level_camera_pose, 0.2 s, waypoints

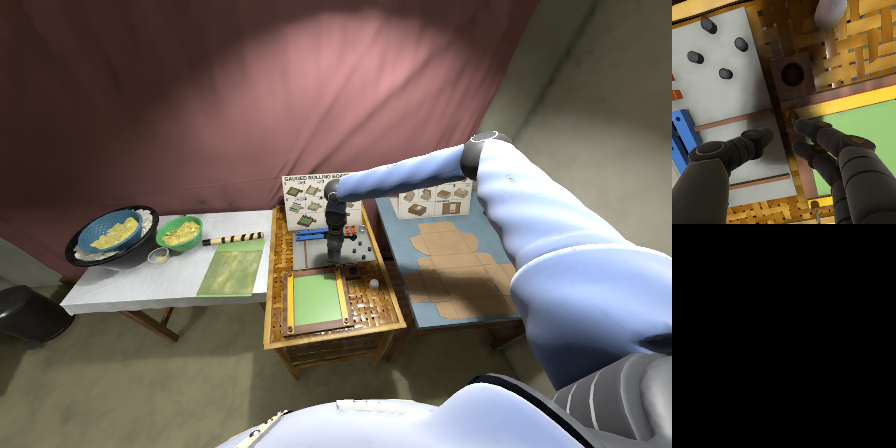R -3 827 600, 0 100 2, -16 2 -99, 23, tips 0 -24 177, 15 22 178, -15 22 178. Base. Camera 936, 0 72 70, 100 0 0
R499707400500600502484502401023t500500500i500500500m500500500 B500500500

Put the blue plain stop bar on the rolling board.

R489706420499600506491506401040t500492500i500508500m500509500
